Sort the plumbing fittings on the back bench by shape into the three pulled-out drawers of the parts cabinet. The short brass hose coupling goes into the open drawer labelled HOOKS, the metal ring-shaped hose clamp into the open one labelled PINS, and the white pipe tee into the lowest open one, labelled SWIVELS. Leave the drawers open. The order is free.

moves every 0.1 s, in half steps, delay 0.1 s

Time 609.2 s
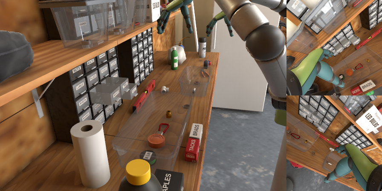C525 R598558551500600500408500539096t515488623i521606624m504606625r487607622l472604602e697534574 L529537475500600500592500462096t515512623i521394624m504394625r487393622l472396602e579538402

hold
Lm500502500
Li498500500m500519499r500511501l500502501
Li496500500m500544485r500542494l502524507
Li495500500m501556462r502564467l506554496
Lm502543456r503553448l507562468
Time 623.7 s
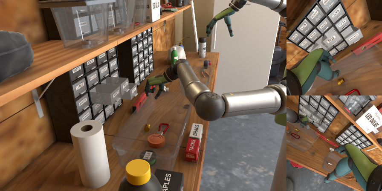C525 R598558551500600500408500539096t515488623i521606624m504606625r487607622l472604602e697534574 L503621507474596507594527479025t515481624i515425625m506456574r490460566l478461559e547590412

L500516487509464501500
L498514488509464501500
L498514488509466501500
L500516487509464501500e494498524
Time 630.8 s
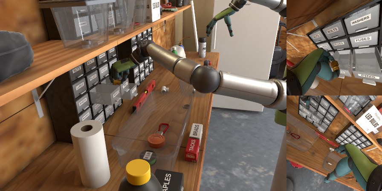C525 R598558551500600500408500539096t515488623i521606624m504606625r487607622l472604602e697534574 L459595502471594517595526519018t515476624i515431625m506455563r490457556l478458550e548573429

L450504520499512503500
L473504512499506503500
L487504505
L494502502
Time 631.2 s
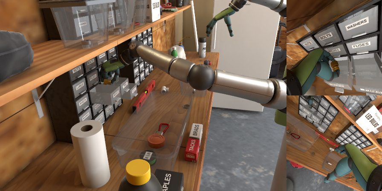C525 R598558551500600500408500539096t515488623i521606624m504606625r487607622l472604602e697534574 L450596506471594518596527511018t515476624i515431625m506455563r490457556l478458550e547574439

hold
hold
hold
L490502508
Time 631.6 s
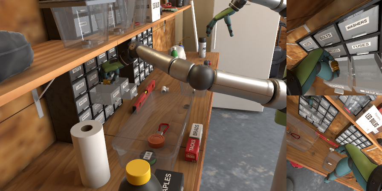C525 R598558551500600500408500539096t515488623i521606624m504606625r487607622l472604602e697534574 L449596506471594519596528511018t515476624i515431625m506455563r490457556l478458550e547575440

L482506515
L486528514
L494550507
L497558499501500497500
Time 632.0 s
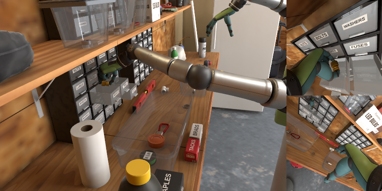C525 R598558551500600500408500539096t515488623i521606624m504606625r487607622l472604602e697534574 L447601508471594518596527511018t515476624i515431625m506455563r490457556l478458550e546578444

L497554499
L496544501e497512499
L494538502
L492524503t500484496i503516496
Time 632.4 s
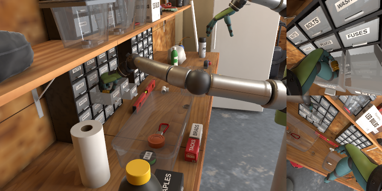C525 R598558551500600500408500539096t515488623i521606624m504606625r487607622l472604602e697534574 L446611509472594519596526511018t515476624i515431625m506455563r490457556l478458550e545581443

L494518502499500498500t500488497i502512497
Lt500496499i500504499
L500502500t501501500i499500500
Lt501501500i500499500
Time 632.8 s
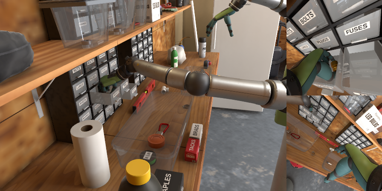C525 R598558551500600500408500539096t515488623i521606624m504606625r487607622l472604602e697534574 L445614509473594519596526511020t514477624i515430625m506455563r490457556l478458550e545582444

Lt501502500i500498500
Lt500502500i500498500
Lt500503500i500497500
hold
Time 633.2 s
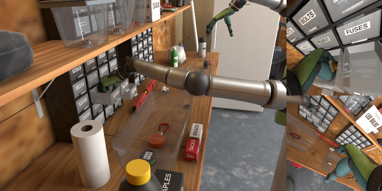C525 R598558551500600500408500539096t515488623i521606624m504606625r487607622l472604602e697534574 L445614509473594519596526511024t515480624i515427625m506455563r490457556l478458550e545582444

Lm500501505r500502504l500501503
Lm500501506r500501503
Li500499500m500500506r500502507l501502506
Lm500500506r500500504l500501503
Lm500500505r500501503
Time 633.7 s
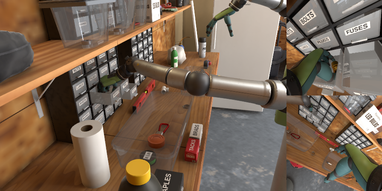C525 R598558551500600500408500539096t515488623i521606624m504606625r487607622l472604602e697534574 L445614509473594519596526511025t515481624i515425625m506456568r490458560l478460554e545582444

Lm500501504r500500502l500500502
Lm500500502r500500502
L500498500r500500502
L504490499m500500501r500500502l501500502
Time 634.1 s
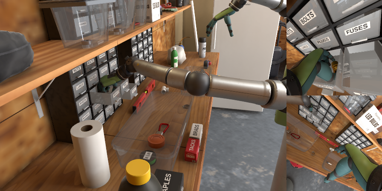C525 R598558551500600500408500539096t515488623i521606624m504606625r487607622l472604602e697534574 L445614509473594519596526511026t515481624i515425625m506456573r490459564l478460557e545582444

L508478499
L511468496r500501501
L513460495501500502500r500501501
L513454495
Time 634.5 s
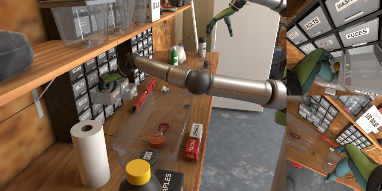C525 R598558551500600500408500539096t515488623i521606624m504606625r487607622l472604602e697534574 L447609508472594519596526511026t515481624i515425625m506457574r490460566l479461559e545581443

L515452494
L513450495499500503500
L519452495e506474487
L549468495496504499500e507474461
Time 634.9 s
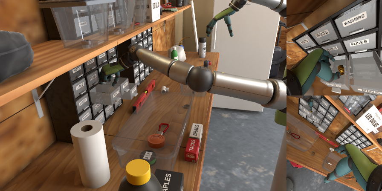C525 R598558551500600500408500539096t515488623i521606624m504606625r487607622l472604602e697534574 L450598507471594519595528511026t515481624i515425625m506457574r490460566l479461559e546577440

L580484496493508498500
L596502505489510498500
L600512523487514498500t500498500i500502500
L601520537487516498500t500492500i500508500e504492482
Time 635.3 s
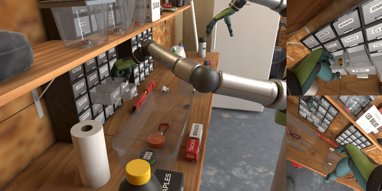C525 R598558551500600500408500539096t515488623i521606624m504606625r487607622l472604602e697534574 L467596508472595514596528504026t515481624i515424625m506457574r490460566l479461559e548573430

L598524541486514497500t500489500i500512500e505488496
L597528543486514497500t500490500i500512500e503490508
L596526546486516497500t500498500i500503500e501492515
L598526545486516497500t501493498i502508498m500500498r500499498l500500499e501490521
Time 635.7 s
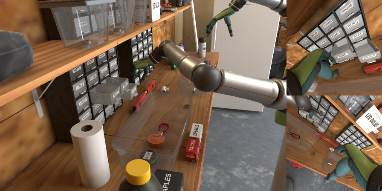C525 R598558551500600500408500539096t515488623i521606624m504606625r487607622l472604602e697534574 L489601517474596508596527490009t515471624i515436625m506457574r490460566l479461559e548571427

L595526544486514497500t500498500i500502500m500499500r500499500l500500501e501488527
L596528546486514497500t500498500i500504499m499500500l500501500e502486533
L595528544484516497500t501494499i501508498m500500498r500500498l500500498e504486539
L595526544486516497500t500502500i500499500m500500501r500501500l501500500e505486543
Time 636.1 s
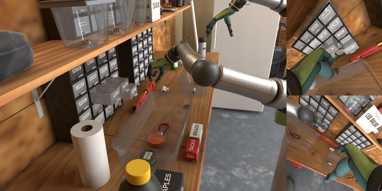C525 R598558551500600500408500539096t515488623i521606624m504606625r487607622l472604602e697534574 L509607526476597500594523477005t515468624i516440625m506456574r490459566l479461559e549568433

L595526544486514497500t500497499i500503499m501500500e505486549
L595526544487514498500t499503502i499494502m500500502l500500502e507488555
L595526544487516498500t500498500i500501500e511488560
L595526544486516497500t501494499i501505499m500500497r500499498l500500498e513488564
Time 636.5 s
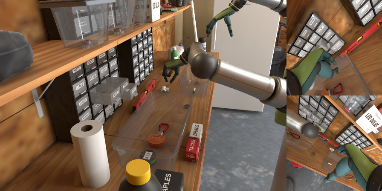C525 R598558551500600500408500539096t515488623i521606624m504606625r487607622l472604602e697534574 L530613536477597492591519464003t515467624i516441625m507456574r490460566l479461559e550566444

L595528544486514497500t500501500i500498500m499500500r500499500l501500500e517490568
L594536542486514497500i499496501m500500501r500500501l501500500e517496570
L588546538485516499500m500500502l500500501e520502572
L578562533485516499500e517512568
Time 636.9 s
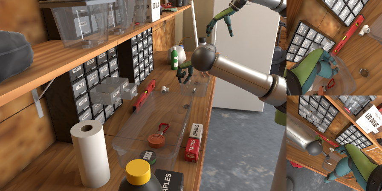C525 R598558551500600500408500539096t515488623i521606624m504606625r487607622l472604602e697534574 L551620545477596484587513452004t515467624i516440625m506456574r490460566l479461559e553564459

L568576528486514497500e515524563
L549588516489512498500e508534550
L528592507491512499500e500540536
L513578500493508498500e497534520
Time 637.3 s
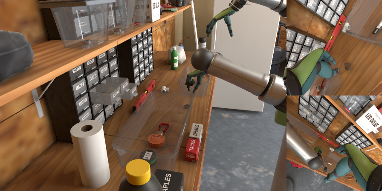C525 R598558551500600500408500539096t515488623i521606624m504606625r487607622l472604602e697534574 L564637550476594477581507442005t515468624i515439625m506456574r490460566l479461559e556568472

L501552497
L497526499499502498500
L499512498
L499504498
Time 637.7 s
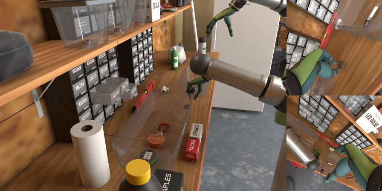C525 R598558551500600500408500539096t515488623i521606624m504606625r487607622l472604602e697534574 L564647550476594476580505440005t515468624i515439625m506456574r490460566l479461559e556574476

hold
hold
L495516498
L492532495
L488542491
